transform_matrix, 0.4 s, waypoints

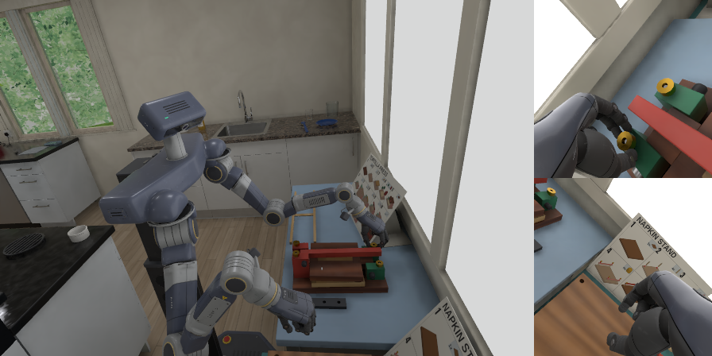R 414 -358 242, 0 0 -100, 99 17 0, 18, tips 15 24 125, 16 69 125, 7 44 74, -10 40 66, -22 39 59. L 673 120 97, -1 0 -100, -93 37 1, 22, tips 16 -30 124, 24 -68 125, 6 -67 125, -10 -40 63, -21 -40 56. Base. Camera 487 -846 887, -18 88 -43, 98 13 -13
right matrix: -0.172 0.985 -0.001 0.414 0.985 0.172 -0.003 -0.358 -0.003 -0.002 -1.000 0.242; gripper: 0.018; thumb: 0.015 0.024 0.125; index: 0.016 0.069 0.125; middle: 0.007 0.044 0.074; ring: -0.010 0.040 0.066; little: -0.022 0.039 0.059
left matrix: -0.366 -0.930 -0.008 0.673 -0.930 0.366 0.000 0.120 0.003 0.007 -1.000 0.097; gripper: 0.022; thumb: 0.016 -0.030 0.124; index: 0.024 -0.068 0.125; middle: 0.006 -0.067 0.125; ring: -0.010 -0.040 0.063; little: -0.021 -0.040 0.056
base: 0.000 0.000 0.000

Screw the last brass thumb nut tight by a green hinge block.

right matrix: -0.172 0.985 0.000 0.414 0.985 0.172 -0.003 -0.359 -0.003 -0.001 -1.000 0.242; thumb: 0.015 0.023 0.125; little: -0.021 0.039 0.059
left matrix: 0.473 -0.881 -0.003 0.673 -0.881 -0.473 0.004 0.118 -0.004 0.001 -1.000 0.097; gripper: 0.021; thumb: 0.015 -0.029 0.124; index: 0.024 -0.063 0.125; ring: -0.010 -0.040 0.067; little: -0.021 -0.039 0.059
